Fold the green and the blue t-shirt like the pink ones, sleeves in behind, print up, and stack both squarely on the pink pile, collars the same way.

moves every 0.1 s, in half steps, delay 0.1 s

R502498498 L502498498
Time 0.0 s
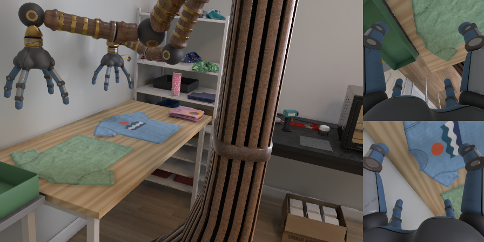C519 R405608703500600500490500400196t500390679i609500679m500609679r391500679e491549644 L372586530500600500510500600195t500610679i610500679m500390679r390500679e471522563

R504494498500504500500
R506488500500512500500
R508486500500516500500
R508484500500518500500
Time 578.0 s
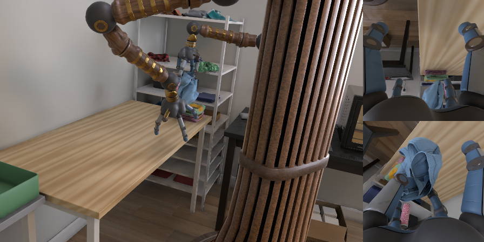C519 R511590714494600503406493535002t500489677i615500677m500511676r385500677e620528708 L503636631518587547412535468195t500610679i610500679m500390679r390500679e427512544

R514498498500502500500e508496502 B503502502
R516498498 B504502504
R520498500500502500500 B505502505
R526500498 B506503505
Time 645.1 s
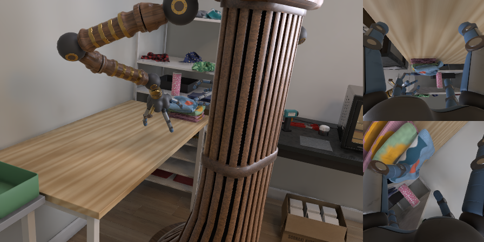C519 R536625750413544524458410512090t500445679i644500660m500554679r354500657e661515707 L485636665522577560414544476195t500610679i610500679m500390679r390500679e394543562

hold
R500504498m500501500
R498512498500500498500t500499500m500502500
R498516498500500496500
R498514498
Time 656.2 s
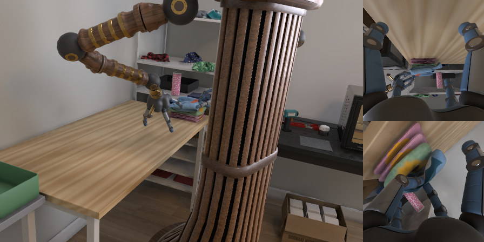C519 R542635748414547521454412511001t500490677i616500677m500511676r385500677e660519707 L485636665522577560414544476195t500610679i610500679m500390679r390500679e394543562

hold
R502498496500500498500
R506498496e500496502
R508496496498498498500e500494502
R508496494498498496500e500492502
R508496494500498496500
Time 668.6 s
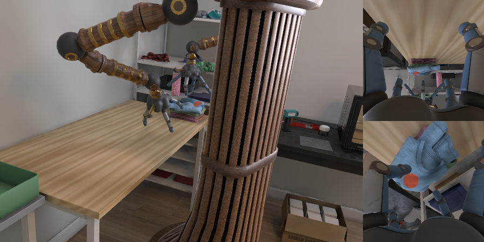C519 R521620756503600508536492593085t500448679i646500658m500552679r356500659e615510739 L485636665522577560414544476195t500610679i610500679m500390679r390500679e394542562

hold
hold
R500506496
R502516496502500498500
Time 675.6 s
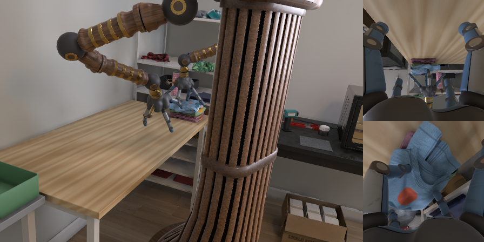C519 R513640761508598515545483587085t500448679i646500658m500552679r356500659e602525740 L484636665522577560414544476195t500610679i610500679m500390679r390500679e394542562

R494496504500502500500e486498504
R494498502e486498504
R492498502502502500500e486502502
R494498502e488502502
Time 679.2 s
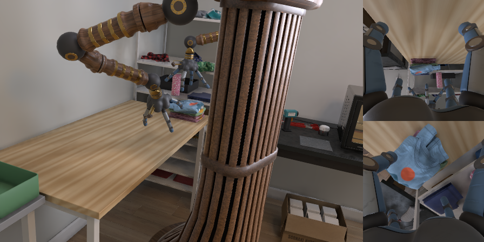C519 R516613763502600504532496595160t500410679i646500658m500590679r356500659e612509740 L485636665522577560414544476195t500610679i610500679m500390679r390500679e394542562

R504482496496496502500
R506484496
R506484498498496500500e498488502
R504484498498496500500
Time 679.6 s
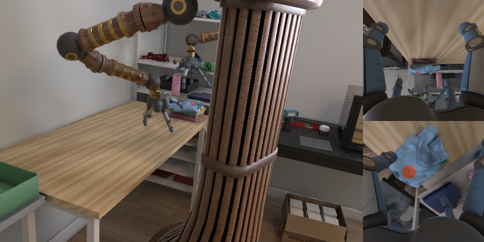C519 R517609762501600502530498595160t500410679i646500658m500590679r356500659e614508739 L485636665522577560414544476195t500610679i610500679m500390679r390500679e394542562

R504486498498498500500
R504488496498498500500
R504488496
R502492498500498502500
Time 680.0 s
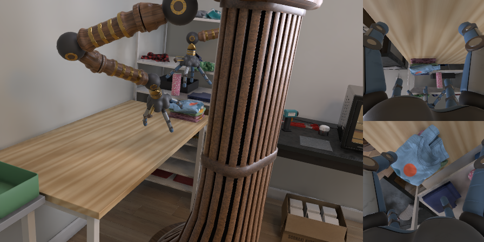C519 R518607762500600500528500596160t500410679i646500658m500590679r356500659e615505739 L484636665522577560414544476195t500610679i610500679m500390679r390500679e394542562

R500496498
R500498498500500500500
hold
Rt500506500m500499500r498500498
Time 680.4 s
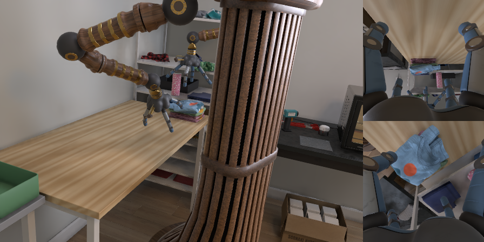C519 R518606763500600500527500596160t500410679i646500658m500590679r356500659e616505739 L485636665522577560414544476195t500610679i610500679m500390679r390500679e394542562

R496498496498494498500t500511500m500493500
R492500494494490498500t500514500m500490500
R488500494494488498500t500508500m500489500
R488502496494486496500t500504500m500489500
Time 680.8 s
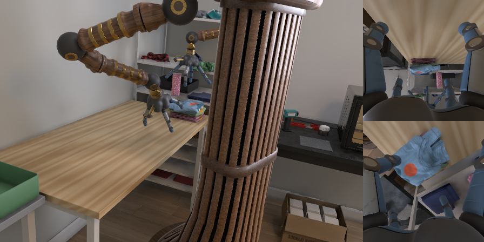C519 R517607762501600497522503597141t500422679i646500658m500583679r357500660e614506740 L485636665522577560414544476195t500610679i610500679m500390679r390500679e394542562

R488502496492486496500t500502500m500489500
R486502494492486496500t500504500m500489500
R486502494492484496500t500506500m500489500
R488502494492482496500t500507500m500488500e464504510
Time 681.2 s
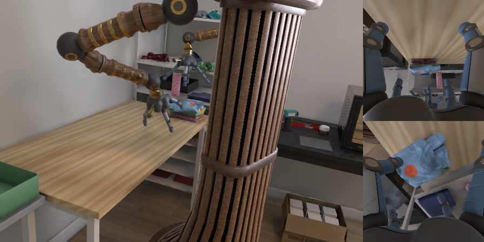C519 R514607761505600492511508599125t500426679i646500658m500570679r357500660e609507741 L484636665522577560414544476195t500610679i610500679m500390679r390500679e394542562

R486502494492482496500t500510500m500488500e462504510
R486504496492482496500t500512500m500488500e460504509
R484504494490482494500t500512500m500487500
R484504496490482494500t500512500m500487500
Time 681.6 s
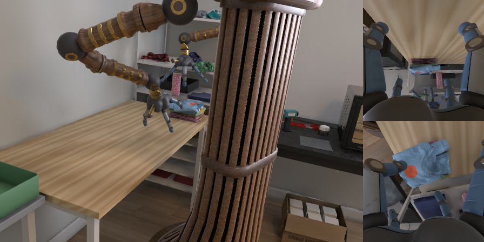C519 R512609761509599487499514599103t500436679i646500658m500558679r357500660e602507743 L485636665522577560414544476195t500610679i610500679m500390679r390500679e394542562

R484504496490480496500t500513500m500487500
R486506496490480496500t500513500m500494500
R486506496490480494500t500513500m500493500
R486506496490480494500t500503499m500493498r498500498
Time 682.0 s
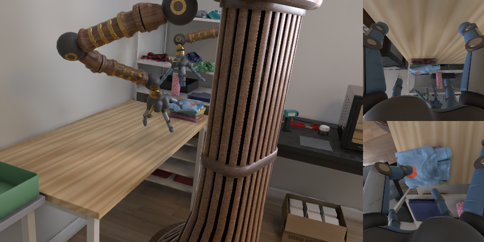C519 R508610760516597479483523596071t500454679i646500658m500544679r357500660e593509745 L484636665522577560414544476195t500610679i610500679m500390679r390500679e394542562

R486508496490480494500t500509496i497500503m500481494r501500500
R486510496490480494500t500503499i500500499m500496499r497500497
R486510498490478496500t500510498i498500502m500491497r499500499
R488510500490478496500t500497502i502500498m500508503r494500495
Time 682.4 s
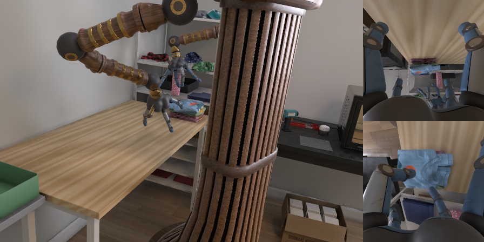C519 R505613760524594475469532590051t500462677i644500659m500532676r360500663e584512745 L484636665522577560414544476195t500610679i610500679m500390679r390500679e394542562

R490510500490478494500t500498502m500507502r497500497e444508499
R490510498490478494500t500496502r495500496
R490512500490480494500i502500498r497500497
R490514502490480494500
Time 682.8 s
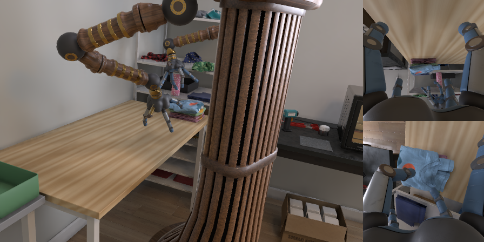C519 R503615760532590471456541580059t500460679i643500660m500539678r356500659e574514745 L484636665522577560414544476195t500610679i610500679m500390679r390500679e394542562

R492512500492478494500
R492512500492478496500
R492514502490480496500
R494514502490480494500
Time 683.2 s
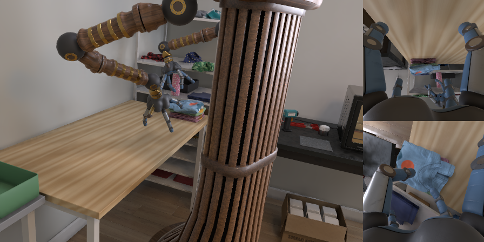C519 R502619761540587470446549568060t500460679i644500660m500539679r354500657e564518744 L484636665522577560414544476195t500610679i610500679m500390679r390500679e394542562

R494514500492480494500
R494514502492480494500
R494514502492482496500
R494514502492482496500
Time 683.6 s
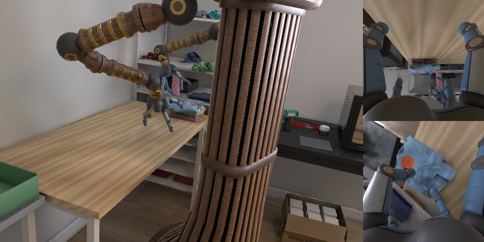C519 R500622763548582470438556555060t500460679i644500660m500539679r354500657e554522741 L484636665522577560414544476195t500610679i610500679m500390679r390500679e394542562

R496512502492482496500e446512483
R496512502492482496500
R496512502494484496500
R496512500494484496500
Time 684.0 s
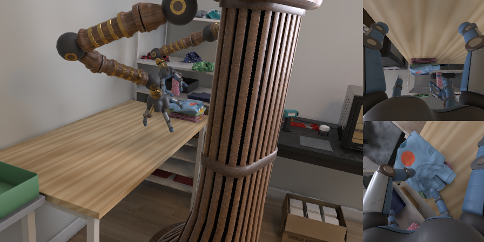C519 R499625764555579472434562543060t500460679i644500660m500539679r354500657e545524739 L484636665522577560414544476195t500610679i610500679m500390679r390500679e394542562

R496510502494486496500
R496510500494486496500
R498510500494486496500
R500506500496488496500
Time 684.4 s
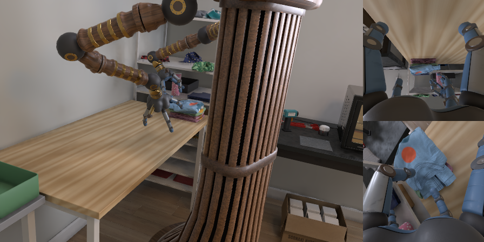C519 R499628765560575474431566531060t500460679i644500660m500539679r354500657e538528735 L484636665522577560414544476195t500610679i610500679m500390679r390500679e394542562

R500502498498494498500
R500500498500498500500
hold
R502498496
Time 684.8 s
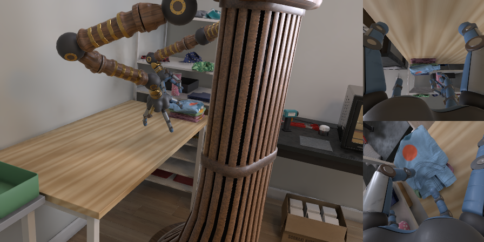C519 R498629765562574475431567527060t500460679i644500660m500539679r354500657e534529733 L484636665522577560414544476195t500610679i610500679m500390679r390500679e394542562

hold
hold
R502504494
R502512490500500498500
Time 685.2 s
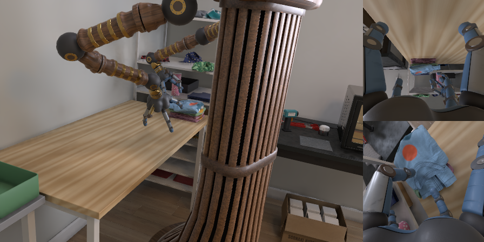C519 R498629765562574475431567527060t500460679i644500660m500539679r354500657e534529733 L484636665522577560414544476195t500610679i610500679m500390679r390500679e394542562

R502514488
R502512488
R504512488500500498500
R506512488
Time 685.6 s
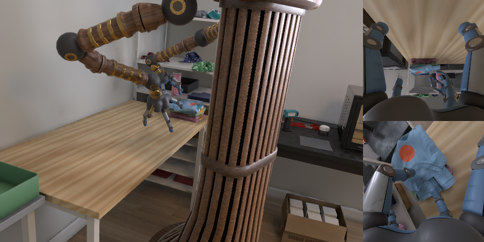C519 R499633763563573475432568527060t500460679i644500660m500539679r354500657e534532732 L484636665522577560414544476195t500610679i610500679m500390679r390500679e394542562

R506510490
R506510490498500498500
R506508490
R506508490
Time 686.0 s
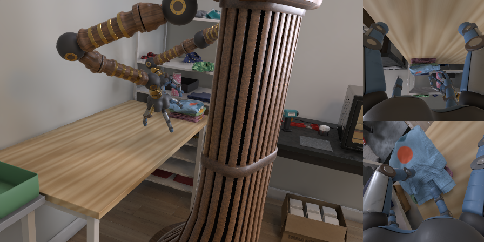C519 R500636761564572474433569526060t500460679i644500660m500539679r354500657e533534731 L484636665522577560414544476195t500610679i610500679m500390679r390500679e394542562

R508506492
R508506492500500498500
R508506492
R508506490500500498500
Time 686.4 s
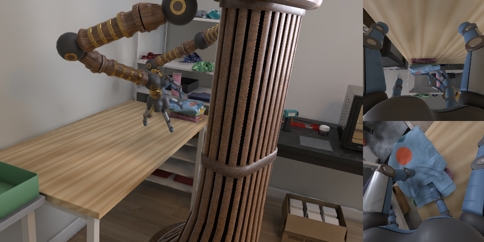C519 R501638761565572474434570526060t500460679i644500660m500539679r354500657e533536730 L484636665522577560414544476195t500610679i610500679m500390679r390500679e394542562

R510504492
R510502492
R510500492
R512500492e496500500
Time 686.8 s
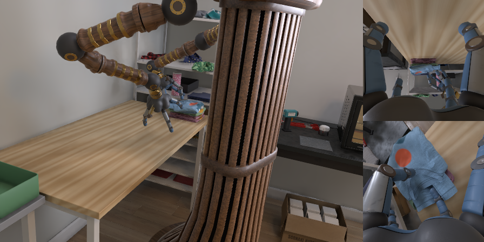C519 R503639759565571474434571526060t500460679i644500660m500539679r354500657e535536731 L484636665522577560414544476195t500610679i610500679m500390679r390500679e394542562

R514498494
R514498494
R514498492
R512498492
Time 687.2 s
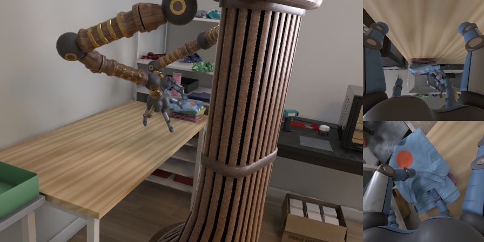C519 R505639758565571474434570526060t500460679i644500660m500539679r354500657e538535732 L484636665522577560414544476195t500610679i610500679m500390679r390500679e394542562

R512498494
R512498494
R508496494
R506496494
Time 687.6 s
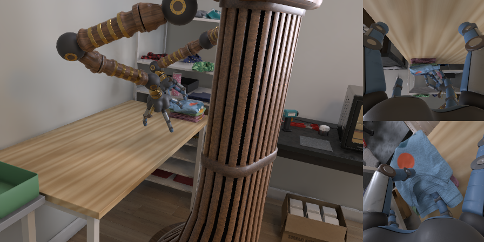C519 R508640757565571474434570526060t500460679i644500660m500540679r354500657e541535734 L484636665522577560414544476195t500610679i610500679m500390679r390500679e394542562

R506496496
R504496496t500501499i502500498
R504492496t500501500i503500497m500499501
R502488498t500501500i502500498
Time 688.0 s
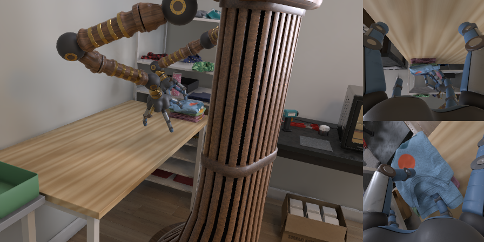C519 R508639757565571474434570526060t500460679i644500660m500540679r354500657e542534734 L484636665522577560414544476195t500610679i610500679m500390679r390500679e394542562

R502486498t500503499i502500498m500496498r501500501
R502486498t500502500i503500497m500498499r500500501
R502486498t500502499i503500498m500495498r501500501
R500486496t500504499i500500499m500492498r505500504
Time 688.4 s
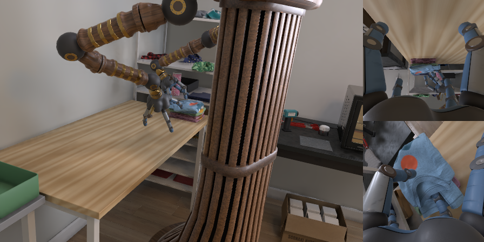C519 R509636757565571474434570527054t500463678i642500661m500537678r354500657e544533735 L484636665522577560414544476195t500610679i610500679m500390679r390500679e394542562

R500490496t500507497i495500504m500488496r508500507
Rt500499501i503500497m500503501r496500496
Rr496500497
Ri505500496r495500496
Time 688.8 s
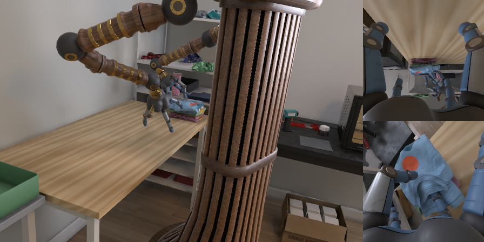C519 R509635757565571474434570526045t500466677i642500661m500531676r360500663e544532736 L484636665522577560414544476195t500610679i610500679m500390679r390500679e394542562

Rr495500496
Rm500501501
Rt500502500m500499501
R500498498t500503499m500497499r499500499
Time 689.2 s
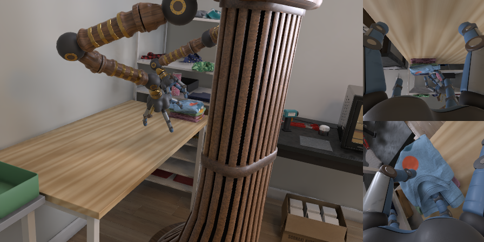C519 R509635757565571474434571526055t500463679i646500657m500537679r355500658e544532736 L484636665522577560414544476195t500610679i610500679m500390679r390500679e394542562

R498500500t500508497i497500503m500490496r503500503
R496502498t500503500i499500500m500496500r500500499
R496502498t500504499i498500501m500493498r502500502
R498502498t500498502i502500498m500503502r498500498
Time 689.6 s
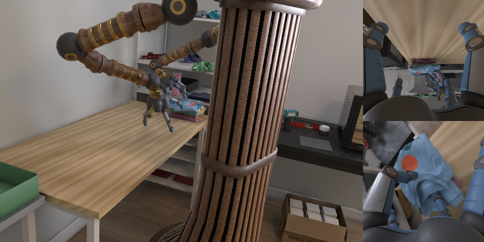C519 R508636757565571474434571526043t500469677i644500659m500531677r356500659e543533735 L484636665522577560414544476195t500610679i610500679m500390679r390500679e394542562

R498500498t500502501m500498501
R498500498t500502501
R498502500t500504500m500497501
R498502500t500505500m500496500
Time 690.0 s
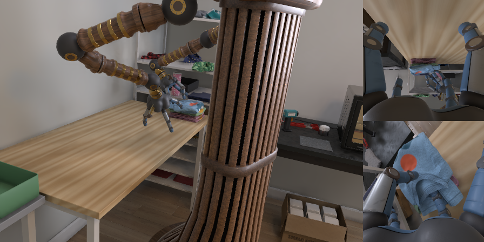C519 R507637758565571474434571526040t500471679i646500657m500530679r357500660e542533735 L484636665522577560414544476195t500610679i610500679m500390679r390500679e394542562

R496502498m500495500
R496500498t500504500m500495500
R498500498t500504500m500495500
R498500498t500504500m500495500
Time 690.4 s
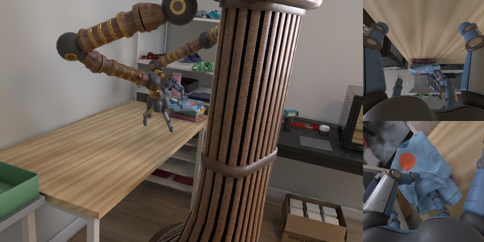C519 R506637758565571474434571526030t500475679i646500657m500525679r357500661e540534734 L484636665522577560414544476195t500610679i610500679m500390679r390500679e394542562

R498502498t500504500m500495500
R498502500t500505500m500495500
R498502500t500505500m500495500
R498502498t500505500m500494500
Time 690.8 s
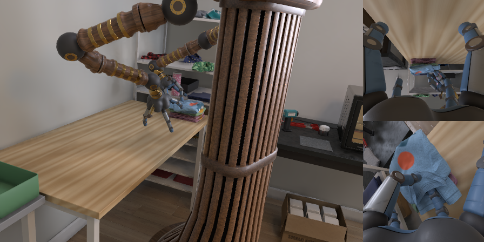C519 R506638758565571474434571526019t500481679i646500657m500520679r357500661e539535733 L484636665522577560414544476195t500610679i610500679m500390679r390500679e394542562

R498502498t500505500m500494500
R498500498t500505500m500494499
R498500498t500505498i498500502m500492496r498500498
R498500498t500510494i493500506m500484491r501500501
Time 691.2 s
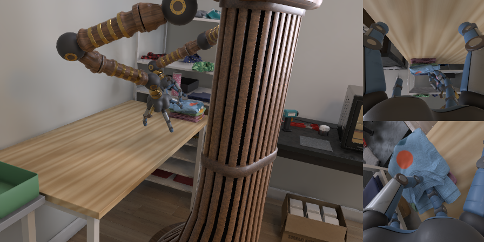C519 R505639759565571474434571526007t500487679i646500657m500513679r357500661e538536732 L484636665522577560414544476195t500610679i610500679m500390679r390500679e394542562

Rt500501499i499500500m500498499r497500497
Rt500502499i498500502m500497499r498500498
Rt500506497i495500504m500491495r501500500
Rt500514492i492500506m500481487r503500503
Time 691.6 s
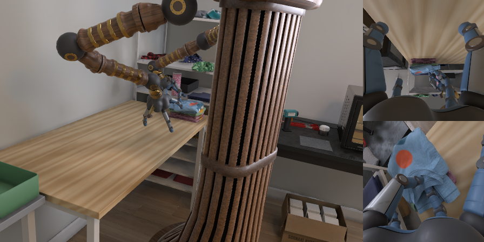C519 R504639759565571474434571526000t500489677i644500660m500509677r359500662e537536732 L484636665522577560414544476195t500610679i610500679m500390679r390500679e394542562

Rt500520487i492500506m500473480r505500504
Ri492500506r505500503
Ri492500505r506500504
Rt500520486i492500505r506500504
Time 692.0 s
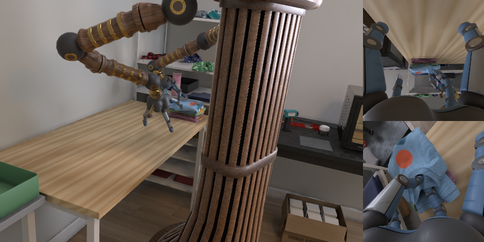C519 R504639759565571474434570526000t500490678i634500667m501504673r366500668e537536732 L484636665522577560414544476195t500610679i610500679m500390679r390500679e394542562

Ri492500505m499478484r508500505
Ri492500505r508500505
Ri491500505
Ri494500503r505500502
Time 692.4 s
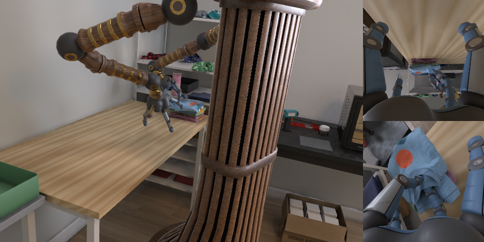C519 R505639759565571474434570526000t500489678i624500674m501503673r375500673e537536732 L484636665522577560414544476195t500610679i610500679m500390679r390500679e394542562

Ri496500502
Ri497500501r503500501
R500498498i497500501r505500502
R496498500r506500503
R494496500i498500501r505500502
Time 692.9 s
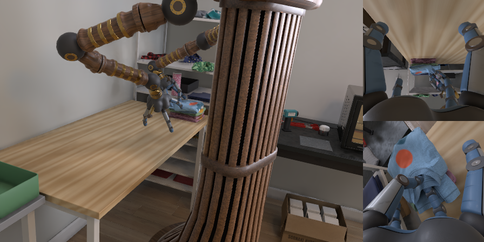C519 R504639759565571474434570526000t500489678i617500677m501503673r381500675e537536732 L484636665522577560414544476195t500610679i610500679m500390679r390500679e394542562

R494496502
R494498502i499500500
R494498502
R494498502
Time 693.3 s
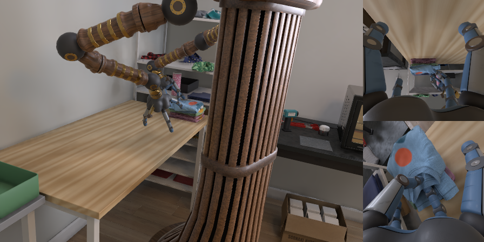C519 R503639760565571474434571526000t500489678i615500677m501503673r385500677e534537730 L484636665522577560414544476195t500610679i610500679m500390679r390500679e394542562

R492496504
R492496502
R492496502
R492498504
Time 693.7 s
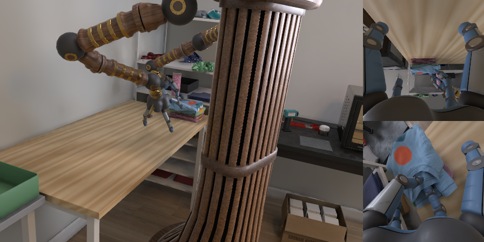C519 R501639761565571474434571526000t500489678i615500677m501503673r385500677e530538728 L484636665522577560414544476195t500610679i610500679m500390679r390500679e394542562

R492498504
R494498502
R496496500
R494496500
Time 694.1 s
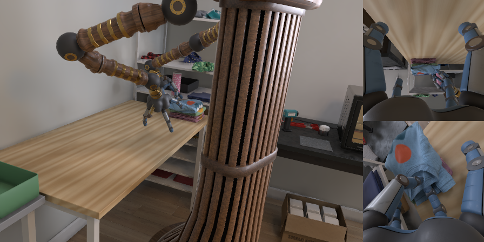C519 R499639763565571474434571526000t500489678i615500677m501503673r385500677e526539725 L484636665522577560414544476195t500610679i610500679m500390679r390500679e394542562

R494498500
R496498500
R498496498
hold
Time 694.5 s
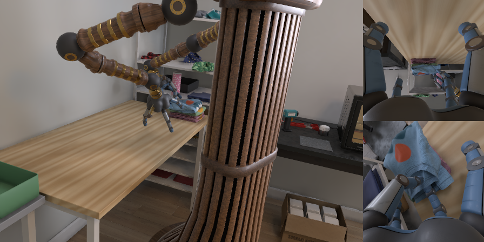C519 R497640764565571474434571526000t500489678i615500677m501503673r385500677e522540722 L484636665522577560414544476195t500610679i610500679m500390679r390500679e394542562

hold
R504496496
hold
hold
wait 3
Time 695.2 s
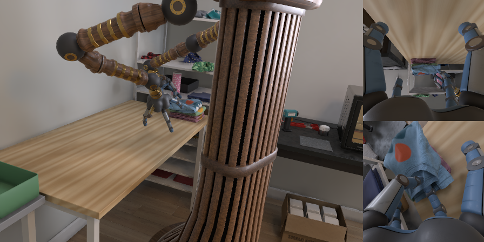C519 R497640764565571474434571526000t500489678i615500677m501503673r385500677e521540721 L484636665522577560414544476195t500610679i610500679m500390679r390500679e394542562

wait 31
R504494496t500518488i504500498m499482486r496500498
R506492494t500508494i516500492m499494496r485500492
R508492494t500498500i520500489m499508504r477500487
R508494496t500495501i523500486m499512506r479500487
R508494496500500502500t500493501i518500487m499517507r485500489
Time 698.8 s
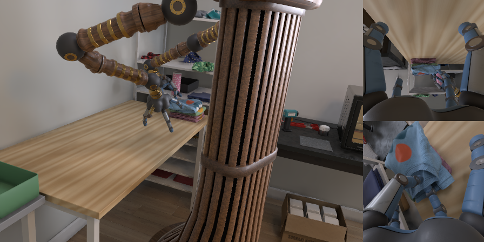C519 R497639764566571474434570527000t500487678i631500669m501506675r368500668e523540723 L484636665522577560414544476195t500610679i610500679m500390679r390500679e394542562

R506494494t500495501m499511504r489500491
R506494494500500504500t500494500m500508501
R506494494t500499500i503500497m500501499
R504492496502500502500t500496500m500504499e500490502
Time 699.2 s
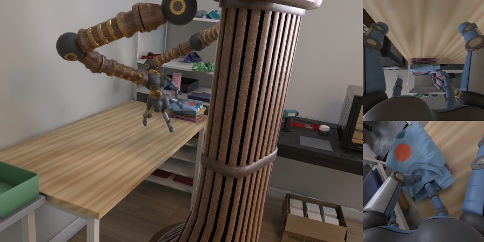C519 R498639764564572474433569526019t500481679i644500660m500519680r355500658e526538726 L484636665522577560414544476195t500610679i610500679m500390679r390500679e394542562

R502492496502500502500t500498500m500502500
R502492498502500504500t500495500m500505500
Rt500498500m500503500
R502494498500502504500t500496500i504500496m500504500
